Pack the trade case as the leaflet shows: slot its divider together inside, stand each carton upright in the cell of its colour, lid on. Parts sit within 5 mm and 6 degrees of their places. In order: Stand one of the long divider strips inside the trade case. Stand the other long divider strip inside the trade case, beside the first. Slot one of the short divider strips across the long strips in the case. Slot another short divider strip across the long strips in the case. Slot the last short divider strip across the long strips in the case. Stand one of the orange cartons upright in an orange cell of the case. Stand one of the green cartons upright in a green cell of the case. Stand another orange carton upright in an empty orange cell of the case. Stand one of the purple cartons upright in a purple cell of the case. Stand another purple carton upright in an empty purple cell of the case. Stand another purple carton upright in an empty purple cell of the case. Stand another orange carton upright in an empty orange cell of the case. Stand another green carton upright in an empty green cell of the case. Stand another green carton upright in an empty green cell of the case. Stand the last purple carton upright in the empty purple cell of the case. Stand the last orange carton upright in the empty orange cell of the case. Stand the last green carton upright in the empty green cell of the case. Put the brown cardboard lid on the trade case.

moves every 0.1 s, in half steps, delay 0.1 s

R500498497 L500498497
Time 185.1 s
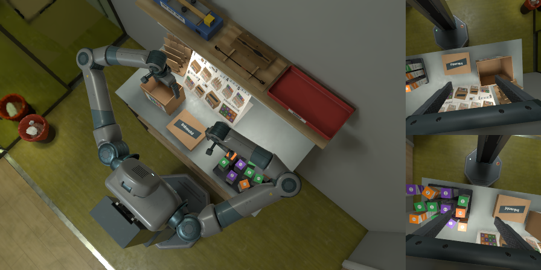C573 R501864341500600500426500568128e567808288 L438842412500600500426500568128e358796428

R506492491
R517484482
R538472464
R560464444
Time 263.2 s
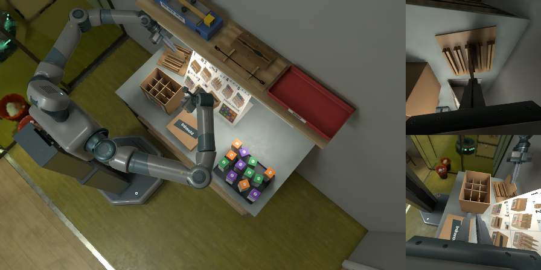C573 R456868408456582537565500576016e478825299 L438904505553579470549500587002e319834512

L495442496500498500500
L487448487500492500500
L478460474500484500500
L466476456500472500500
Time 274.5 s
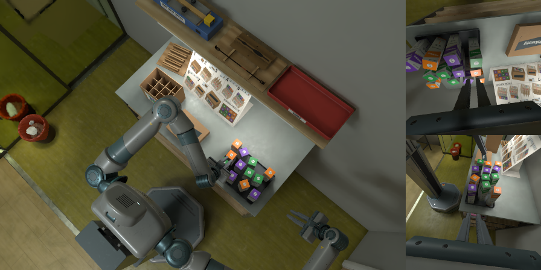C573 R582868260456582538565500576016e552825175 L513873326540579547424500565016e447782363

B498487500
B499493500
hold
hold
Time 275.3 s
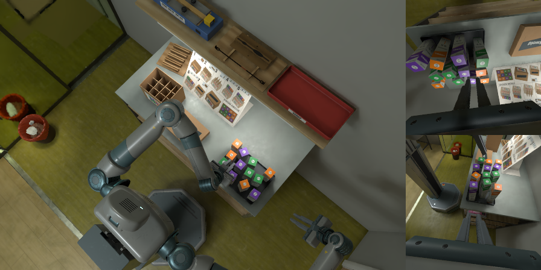C573 R585868257456582537565500576016e556825170 L516873323540579547424500565016e451782358

L501502527495498504537
L502506552491496507500
L505514565487494510500
L505530565486494511500
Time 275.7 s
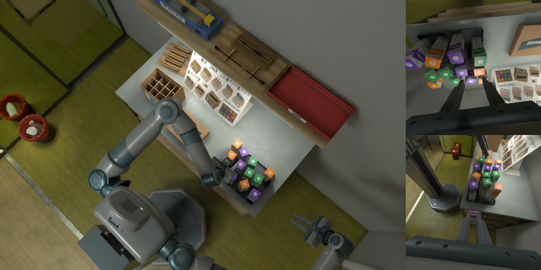C573 R585868256456582537565500576016e556825170 L517874329537582544423500564053e449784361

L505542555489496509500
L501544534492498506500
L499534518e503526510
L496520505
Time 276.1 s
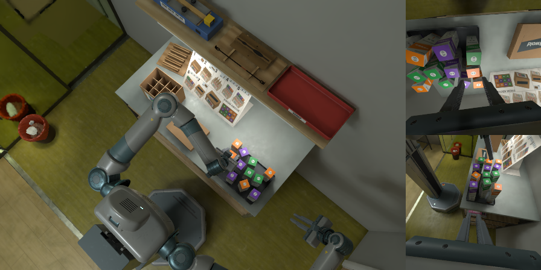C573 R585868257456582537565500576016e556825170 L518882338531587539421500562053e445790370

hold
hold
hold
hold
L497510502500502500500
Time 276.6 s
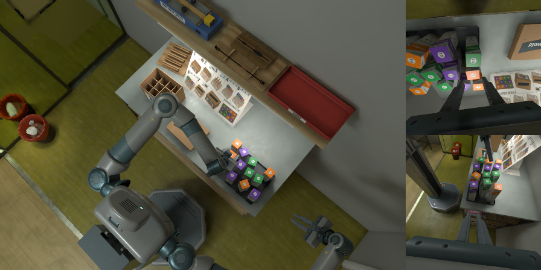C573 R585868256456582537565500576016e555825170 L518884338531587539421500562053e445791370

L497522502501504502500
L495532504
L496530501
L497518500
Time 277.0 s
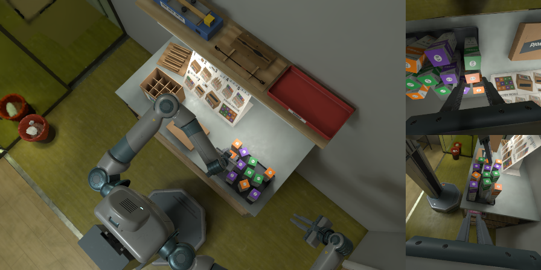C573 R585868256456582537565500576016e555825170 L518888339531587539422499563053e446794371

hold
hold
L497498500499500498485
hold
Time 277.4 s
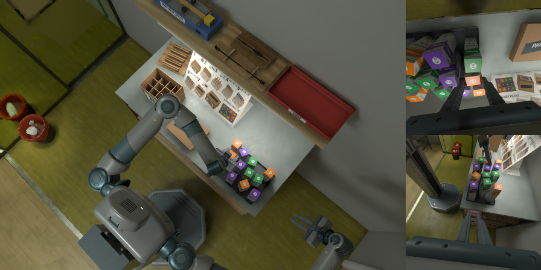C573 R585868256456582537565500576016e555825170 L518890338531587539422499563053e446796371

hold
L497500500
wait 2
L497488500
L496474501
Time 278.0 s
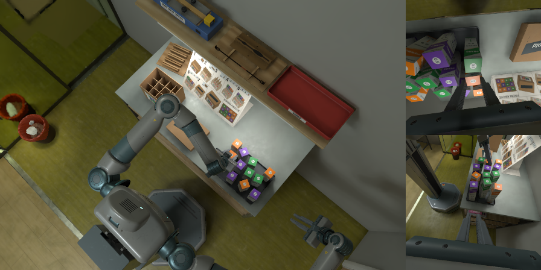C573 R585868256456582537565500576016e555825170 L518890338531587539422500563041e446796371

L494456505e487470500
L487446510
L472442529
L455446550
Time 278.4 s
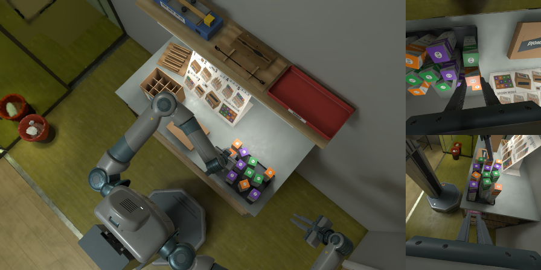C573 R585868256456582537565500576016e555825170 L517882340532587539423500563041e444791371

L441448571
L433452580e411468552
L428452584
L424452584
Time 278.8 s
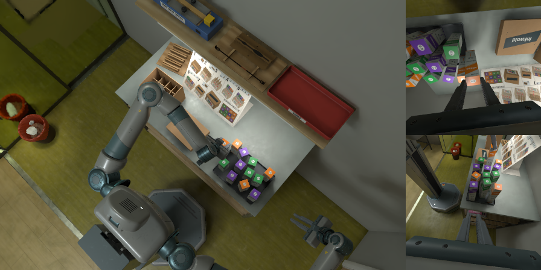C573 R585868257456582537565500576016e555825170 L507873352532587538423500563041e430785380

L422452586501500502500
L422452589e386482546
L422450589e383484538
L421450587e379488533
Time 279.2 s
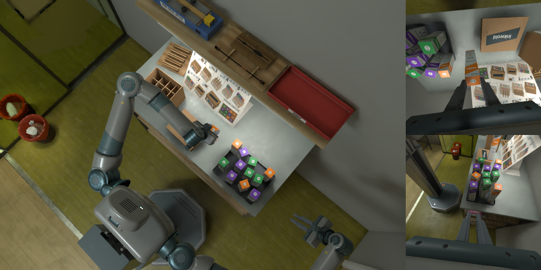C573 R585868256456582538565500576016e555826170 L493865368532587539423500564041e409781390

L422446586e378492529
L424444585e379494523
L427440585e387500517
L429438585500500500500e389504510
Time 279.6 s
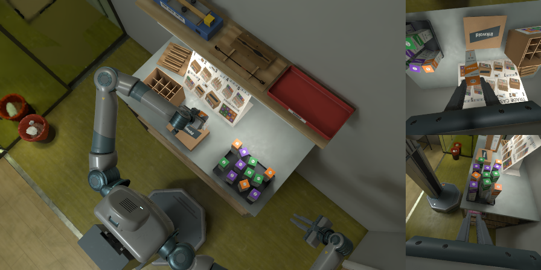C573 R585868256456582537565500576016e555826170 L480855384532587538423500564041e386779395

L433436587e395506505
L433436587e403508502
L434438592e412512500
L434444594e419516500
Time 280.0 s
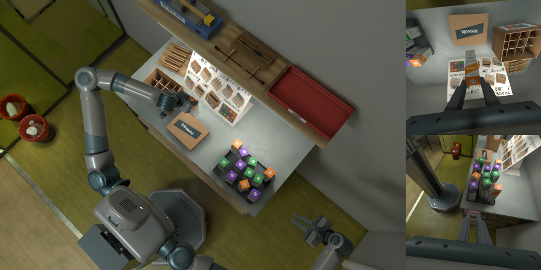C573 R585868256456582537565500576016e556826170 L468844400532587538423500564041e366780396

L434456597e426522499
L432468601503500500500e432528500
L431486604e436536502
L431502604e441540503
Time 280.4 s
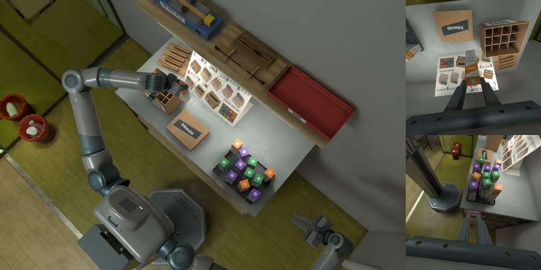C573 R585868256456582537565500576016e556826170 L456837418532587538423500564041e351784396

L435522596e448542502
L442532585
L458534560
L473530536
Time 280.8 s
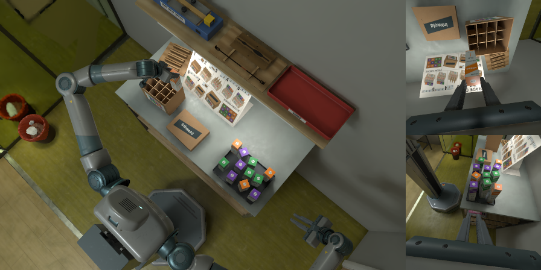C573 R585868256456582537565500576016e556826170 L445841435532587538423500564041e341791396

L487518515
hold
hold
hold
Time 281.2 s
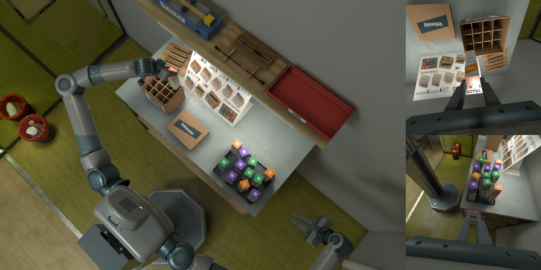C573 R585868257456582537565500576016e556826170 L443844438532587539423499564041e338795397

hold
L493510498499500498500
L490524497
L493540498499502498500
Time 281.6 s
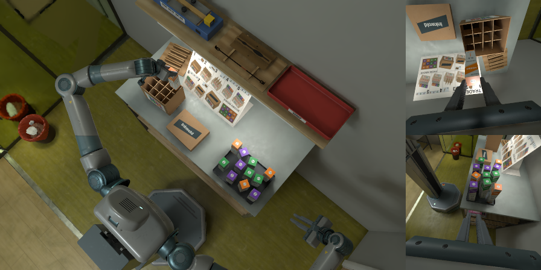C573 R585868256456582537565500576016e556826170 L443845438532587539423500564041e338795397

L497550500500502497500
L503556500500500497500
L504554499e505516506
L503546500499500498500e504512505
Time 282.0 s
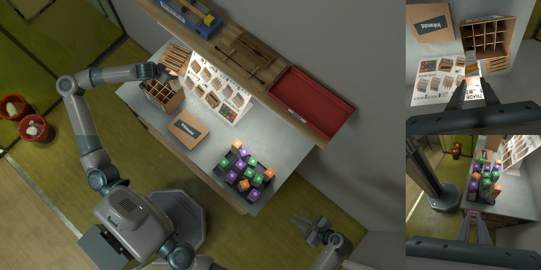C573 R585868256456582537565500576016e556826170 L443854438533586538423501564041e336799397

L500536500e504512505
L499522498e502508503
hold
hold
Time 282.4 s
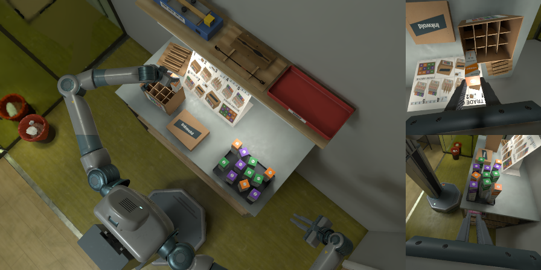C573 R585868257456582537565500576016e556826170 L444861438534586538423501564041e337801398

hold
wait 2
L497510500
L496526498
L494546499
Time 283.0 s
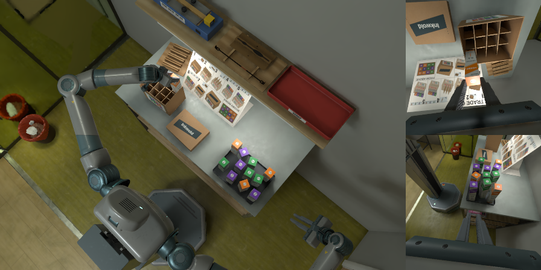C573 R585868256456582537565500576016e556826170 L444862438534586538424501564041e337802398

L494560499501500502500
L494572499
L496578498e512522509
L496574498
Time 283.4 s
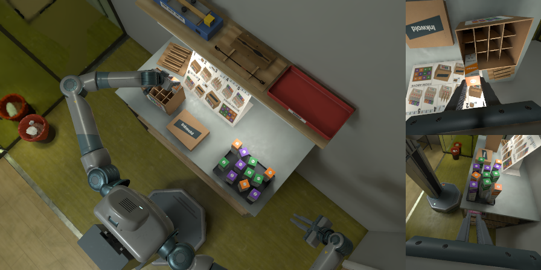C573 R585868256456582537565500576016e556826170 L443873438533586538424501564041e337806399

L499564498
L498548497
L498534497
hold
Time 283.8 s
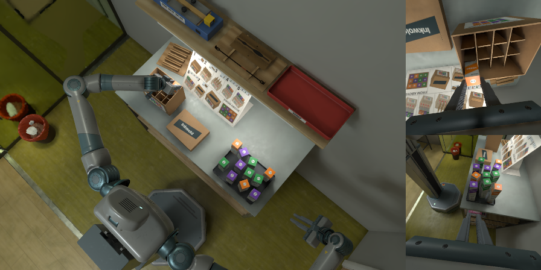C573 R585868257456582537565500576016e556826170 L443885438533586538424500564041e338809400

L497506500498500501507
hold
L497498500500500500500
hold
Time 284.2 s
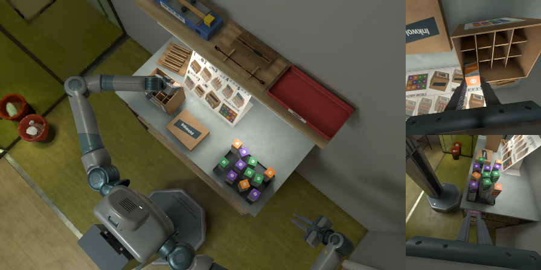C573 R585868256456582537565500576016e556825170 L443886438532587538424500564041e338810401

hold
hold
hold
hold
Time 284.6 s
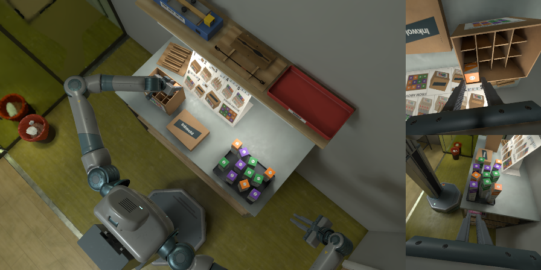C573 R585868256456582537565500576016e556826170 L443886438533587538424501564048e338810400

hold
hold
L500486497
L504474489
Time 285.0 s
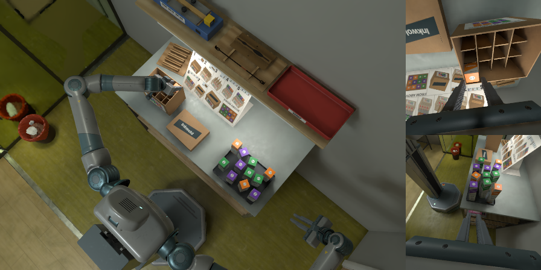C573 R585868256456582537565500576016e556826170 L443886438533587538423501564048e338810400

L515468468
L529472442500502500500e529478505
L545476417e547472509
L557478400500504500500e561468511
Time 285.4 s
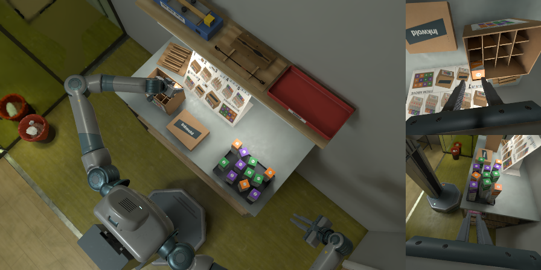C573 R585868257456582537565500576016e556825170 L447881431533586538424501565048e340808401

L559482391e573472512
L563484388500504500500e580470511
L561486387e593470509
L560488388498504501503e601470505
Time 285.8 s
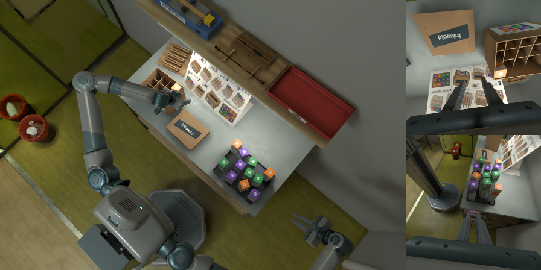C573 R585868256456582537565500576016e556826170 L458878412533586538425500566048e352803402

L561488389e605470502
L563490388499504498500e612474497
L563494388499504498500e615474492
L563496388499504498500e623480486
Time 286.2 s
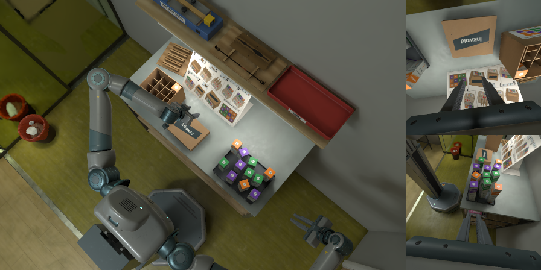C573 R585868256456582537565500576016e556826170 L470877392534586537426500568051e370797403

L561500389500504500500e626482480
L561504389500504500500e630486472
L563506388e631490467
L564508390499504498500e629494458
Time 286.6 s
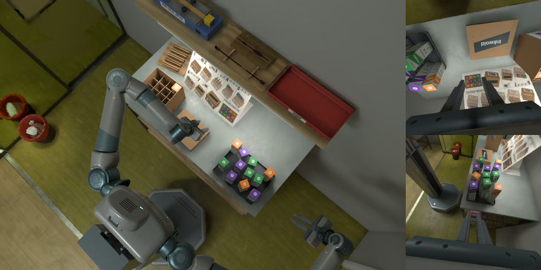C573 R585868256456582537565500576016e556825170 L482877371535586537428500569051e393793399

L564508390e627498452
L562510391500504500500e625500446
R496496501 L564510390500504500500e623506440
L562512391500504500500e617508435
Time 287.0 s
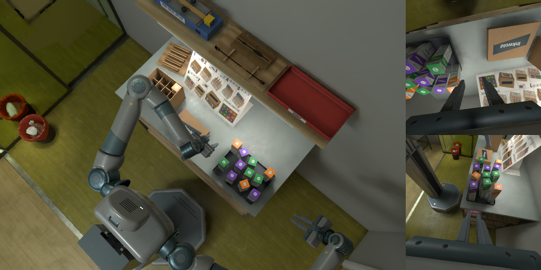C573 R585868256456582537565500576016e556826170 L494879351535586536429500570051e417791391

L559514396499504498500e605514433
L553516405e592514436
L540516428
L526514452500502500500
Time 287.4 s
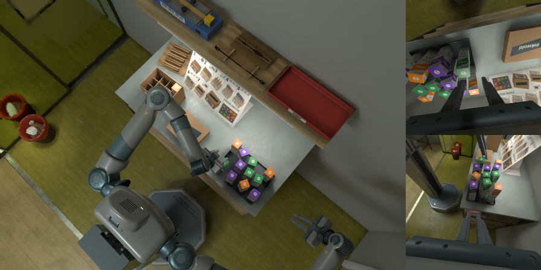C573 R585868256456582537565500576016e556825170 L505882333536587535430500572051e437793378

L512510476
hold
hold
hold
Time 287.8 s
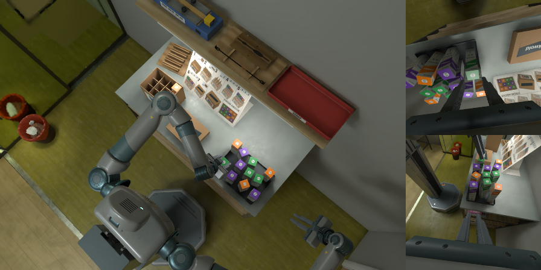C573 R585868257456582537565500576016e556825170 L508884329536587535431500572051e443795374

hold
L496510498
L496524498
L496532501
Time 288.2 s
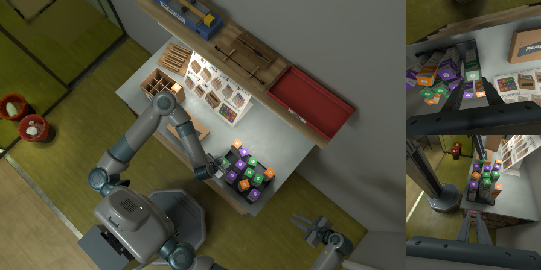C573 R585868256456582537565500576016e556825170 L508885328536587535431500572051e443795374

L497528502499500498500
L496518501
hold
hold
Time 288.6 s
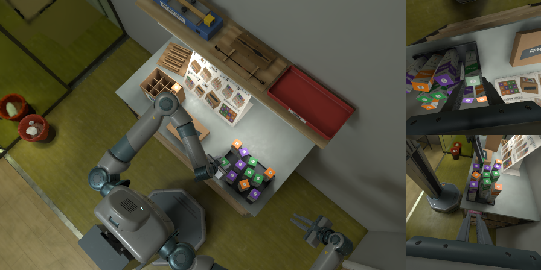C573 R585868257456582537565500576016e556825170 L508890329536587534431501572051e444799374

L497498500500500500487
hold
hold
hold
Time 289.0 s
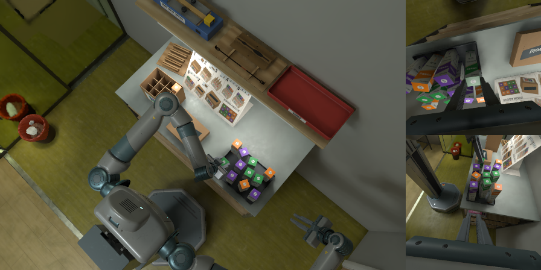C573 R585868256456582537565500576016e556825170 L508890329536587534431500572040e444800374

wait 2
L497486500
L497470500
L494448505e484462499
L487434513
L473422534500498500500
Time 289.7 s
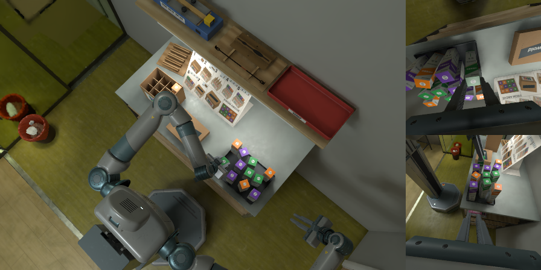C573 R585868257456582537565500576016e556825170 L508885329536587534431500572040e443796374

L457418556
L445418579
L436424587500498500500e391458555
L431432594e382466554
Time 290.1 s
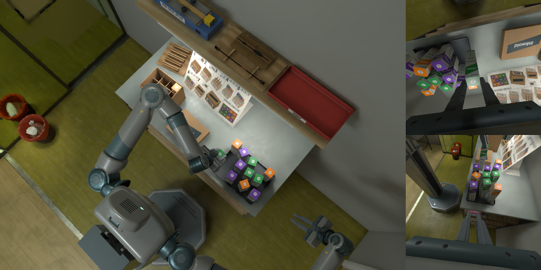C573 R585868256456582538565500576016e556825170 L502871338536587534430500572040e430787381

L430440595500496500500e380476550
L428448599e374488550
L427454602e372496544
L427460605e370504538
